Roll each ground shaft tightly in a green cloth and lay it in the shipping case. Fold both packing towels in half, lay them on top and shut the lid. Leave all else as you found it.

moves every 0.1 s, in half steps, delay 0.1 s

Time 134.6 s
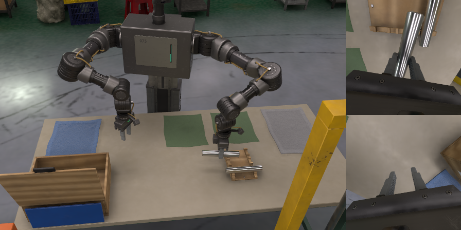C539 R451783563500600500455500411039e400682564 L566789539500600500495500400029e615690564

R493500504 L397494487500518500500e414500443
R492500503 L397494487500518500500e409500447
R492500503499500498496 L395494489500516500500e409504454
R492498503 L395494489500516500500e408506459
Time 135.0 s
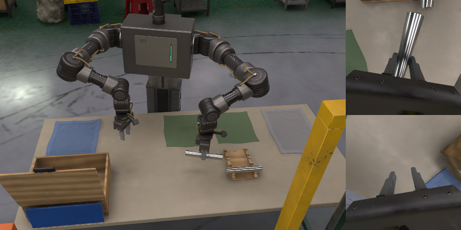C539 R450783564500600500455500411039e398682565 L545789536500600500483500402029e599691553

R495500503500500500495 L398494489500516500500e409502465
R495500503 L396494490498518501500e404500469
R495498503 L397492487498516501500e403494474
R493498504 L397492487498516501500
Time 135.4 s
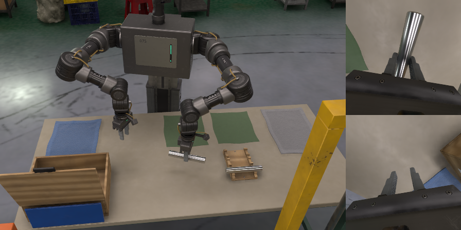C539 R449783564500600500455500411034e397682565 L525789534500600500471500404029e580693545

R493502504 L398494489500516500500
R493500504 L401494490500516500500
R495500503500500500497 L411494490500514500500
R495500503 L426494492498512501500
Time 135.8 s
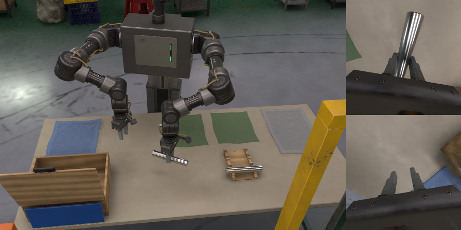C539 R448783565500600500455500411034e396682565 L505789531501600500461500408029e560693542

L439494494498510501500
R499498503 L456494495498508501500
L470492498
R498498501 L486492500500502500500
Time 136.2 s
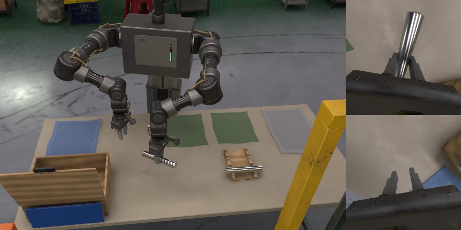C539 R447783565500600500455500411031e395682565 L493790529500600499455500411029e547694542

hold
hold
hold
B500500503
B498500510
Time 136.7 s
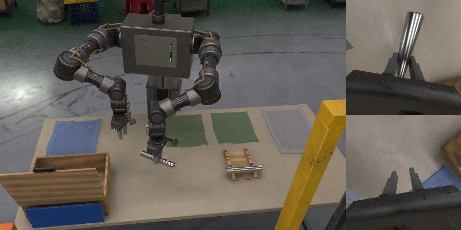C539 R447783565500600500455500411031e395682566 L492790529500600500455500411029e545694542

B496500522
R504498502 B495500534
B494500545
L506494501 B492500554
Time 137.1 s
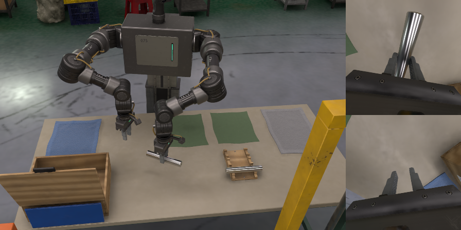C539 R454783563500600500462500408031e401682561 L502790531500600500461500408029e552694547

B490499561
L502492503 B489499567
R502498503 B489499573
B488499577
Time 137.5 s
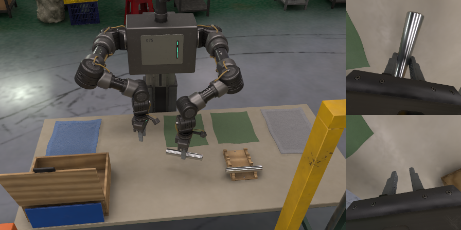C539 R475783562500600500480500402031e421682551 L528790540500600500480500402029e573694563

B488499578
B488499577
B488499578
B488499573
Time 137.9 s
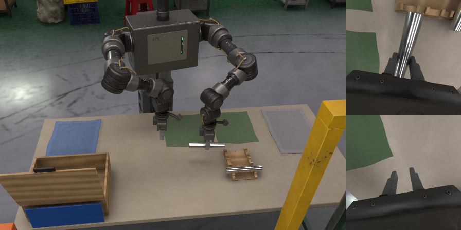C539 R500783566500600500504500400031e450682542 L556790557500600500504500400029e594694590

B489499567
B491499562
R496500500 B492499555
B493500545
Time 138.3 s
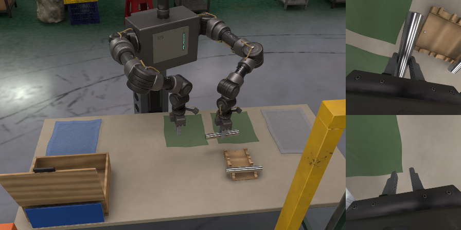C539 R519783574500600500524500403031e476682541 L576790577500600500523500403029e607694618

B495500533
L494492499 B497500522
R496500498 B498500512
R496500498 B496500502
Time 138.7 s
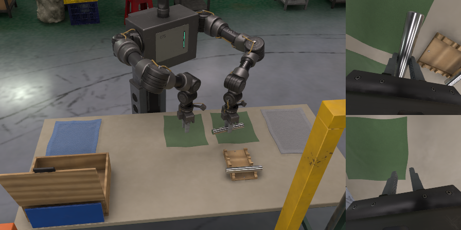C539 R527783579500600500532500405031e490682542 L584790587500600500532500405029e612694633

B487500495
B475500488
L494488506 B463500482
L491486508 B453501477
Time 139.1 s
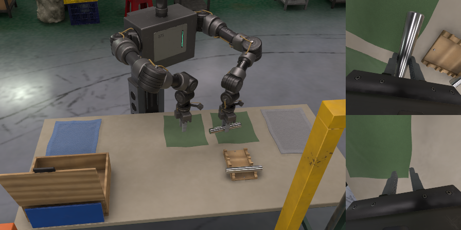C539 R522784583499600501531501405031e485682547 L579790590500600500531500405029e608694636

R491494508 B444501474
L492488505 B439501473
B436502472
B437502472
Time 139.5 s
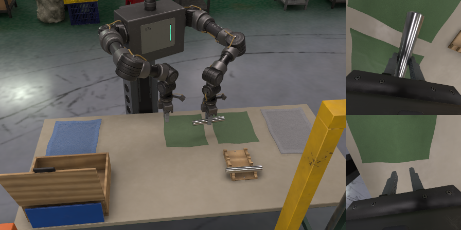C539 R498783602500600500523500403031e462682566 L556789604500600500523500403029e591694646

B440501475
B444501478
B452501478
B462501482
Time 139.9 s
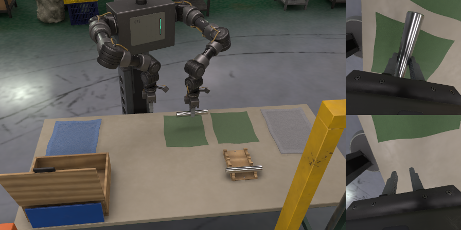C539 R478783622500600500516500401031e438682590 L535789620500600500516500401029e573694660

R502502496 L502496496 B473501488
B485500495
hold
hold
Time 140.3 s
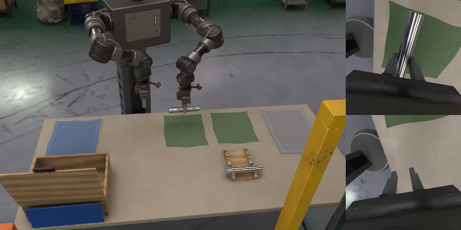C539 R469783631500600500512500401031e427682602 L527789627501600500512500401029e564694666

hold
hold
hold
hold
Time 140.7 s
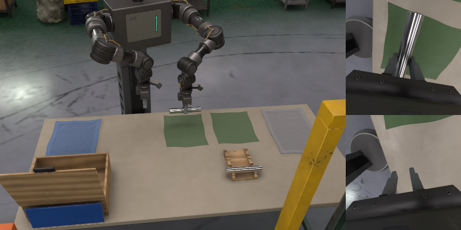C539 R470783630500600500513500401031e427682602 L528790626500600500513500401029e565694667

hold
Re498500501 Le500498500
R500498500 L500492500
Re496502500 Le504502502
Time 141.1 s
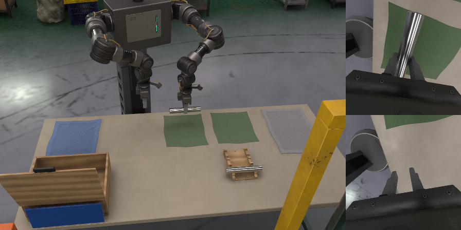C539 R470784630500600500513500401031e427682602 L528790626500600500513500401029e565694667

Re496504500 Le506504501
Re496508500 Le506508501
Re495504503 Le504504502
Re495506503 Le504506502
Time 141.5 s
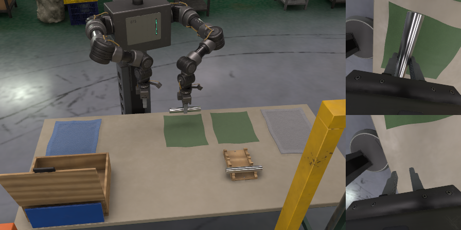C539 R470783630500600500513500401031e426683602 L527789626500600500513500401029e565696667

Re493506504 Le505508504
Re492506505 Le505508504
Re492508505 Le505512504
Re492508505 Le503510505
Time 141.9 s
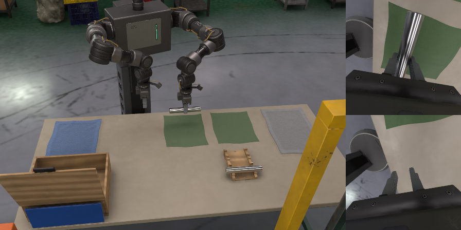C539 R470783630500600500513500401031e425684603 L528789626500600500513500401029e566698667

Re490508506 Le503510505
Re490510506 Le503510505
Re490510506 Le502510506
Re491510508 Le500510504
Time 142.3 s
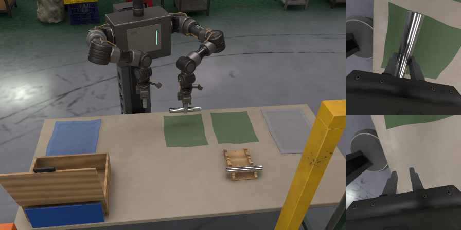C539 R470783630500600500513500401031e423686604 L528789626500600500513500401029e567701668

Re489510509 Le500510504
Re489510509 Le500510507
Re488512510 Le500512507
Re488510510 Le500512507
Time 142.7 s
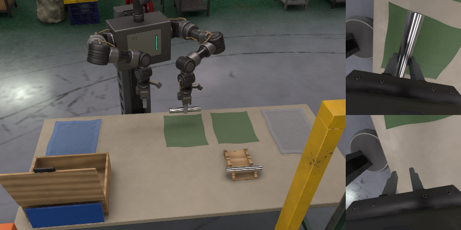C539 R470783630500600500513500401031e421688606 L528789626500600500513500401029e567704669

Re489510509 Le499510506
Re493508507 Le499506506
R499500503e494508506 Le498504504
Re496506505 L498496501
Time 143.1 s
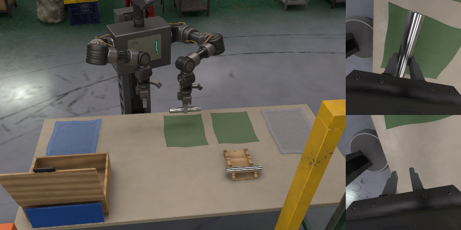C539 R470783630500600500513500401031e419690607 L528789626500600500513500401029e567707670

R498502501
hold
hold
L501494502
hold
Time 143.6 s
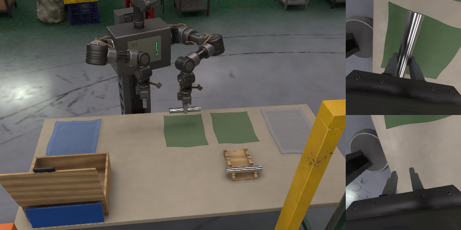C539 R470783630500600500513500401031e418690608 L527789626500600500513500401029e566707670

hold
hold
R505502504 L498496497
R512506504 L497500492e491496496
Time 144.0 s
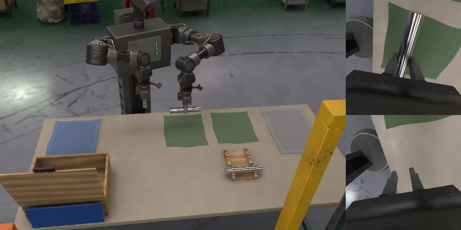C539 R470783630500600500513500401031e418690608 L528790626500600500513500401029e567707670

R520512506 L498506485e484494494
R528516506 L499508479500502500500e480492491
R533520507500502500500 L497512476e476492489
R536522508 L497514473e474490488
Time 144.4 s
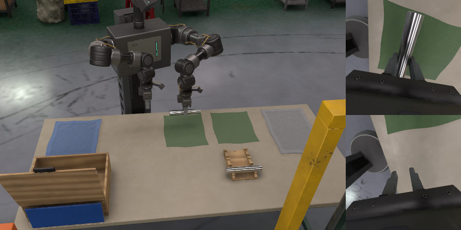C539 R475786631500600500513500401031e422692608 L527792623500600500512500401029e564707669

R539524509 L498516471e473498487
R539524509 L499516472498502501500e474504486
R539524509499502498500 L497520476
R539522509 L497522481
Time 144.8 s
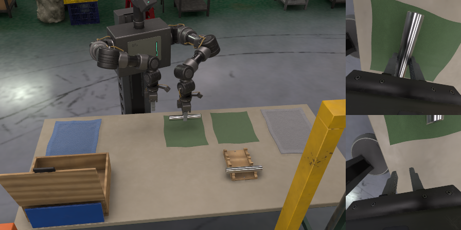C539 R483791632499600500512500401031e431696609 L527797617500600500511500401029e559707666

R540522510 L496526486
R540522510 L499528491
R536520508 L501526497
R531518508500502500500 L501522502
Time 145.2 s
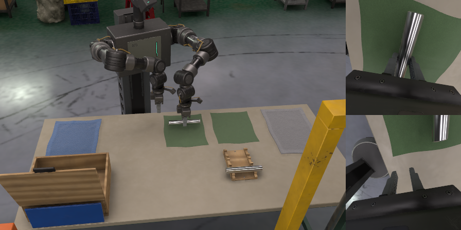C539 R491796634500600500511500401031e439700611 L527804614499600500511500401029e556712664

R523514507 L498516501
R516510506 L498510501
R508504502
hold
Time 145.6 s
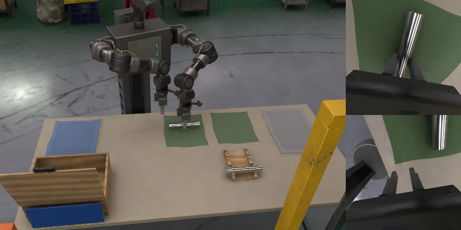C539 R495798635500600500510500401031e444703612 L527808614499600500511500401029e556716663

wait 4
L498492501
hold
hold
L498494501
L500496500
L500498500502502499500
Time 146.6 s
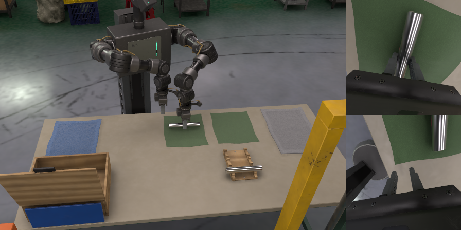C539 R495798635500600500510500401031e444703612 L527808614500600500511500401029e556716663

L498498501
L498498501
L499498503
L501498502
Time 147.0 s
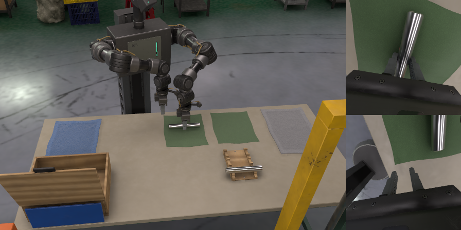C539 R495798635500600500510500401031e444703612 L527809614500600501510501400029e555716663

L501498502
L499500503
L499502503
L501504502
L500494500
hold
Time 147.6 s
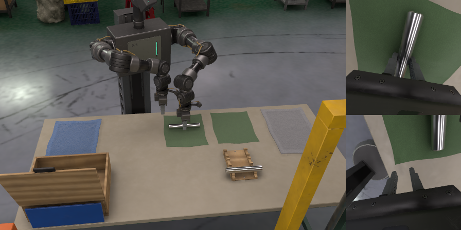C539 R495798635500600500510500401031e444703612 L527809614500600500510500400029e556717663

hold
hold
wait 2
L500500500499500498510
L500500500499500498504
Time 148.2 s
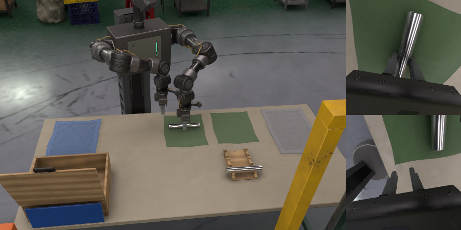C539 R495798635500600500510500401031e444703612 L527809614500600501510501400029e555717663

hold
hold
L501500502500500500506
hold
